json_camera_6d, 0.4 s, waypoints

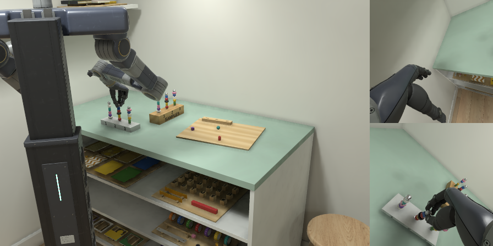R -338 -96 1832, 1 93 36, 52 -31 79, 5, tips 14 36 124, 25 59 126, 6 55 125, -10 42 56, -22 42 51. L -713 -169 1704, 2 93 36, 17 35 -92, 96, tips 15 12 123, 21 -106 124, 4 -106 125, -13 -107 122, -28 -104 102. Base. Camera 683, -2 -93 -36
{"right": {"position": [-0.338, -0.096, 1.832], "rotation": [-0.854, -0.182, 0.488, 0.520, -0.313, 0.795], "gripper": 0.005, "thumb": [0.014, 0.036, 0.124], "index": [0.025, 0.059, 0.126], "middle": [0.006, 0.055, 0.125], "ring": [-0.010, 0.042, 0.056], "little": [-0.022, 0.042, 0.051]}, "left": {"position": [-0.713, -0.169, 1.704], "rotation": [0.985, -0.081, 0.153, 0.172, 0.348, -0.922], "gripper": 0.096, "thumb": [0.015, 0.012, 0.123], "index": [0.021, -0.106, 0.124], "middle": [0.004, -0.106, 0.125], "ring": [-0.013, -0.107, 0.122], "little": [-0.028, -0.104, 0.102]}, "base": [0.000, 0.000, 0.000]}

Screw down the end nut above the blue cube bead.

{"right": {"position": [-0.340, -0.095, 1.830], "rotation": [-0.521, -0.291, 0.803, 0.853, -0.206, 0.479], "gripper": 0.000, "thumb": [0.017, 0.047, 0.120], "index": [0.023, 0.052, 0.123], "middle": [0.006, 0.052, 0.124], "ring": [-0.010, 0.043, 0.056], "little": [-0.021, 0.042, 0.051]}, "left": {"position": [-0.712, -0.169, 1.703], "rotation": [0.985, -0.082, 0.153, 0.172, 0.349, -0.921], "gripper": 0.096, "thumb": [0.015, 0.012, 0.123], "index": [0.021, -0.106, 0.124], "middle": [0.004, -0.106, 0.125], "ring": [-0.013, -0.107, 0.122], "little": [-0.028, -0.104, 0.102]}, "base": [-0.001, -0.001, 0.000]}
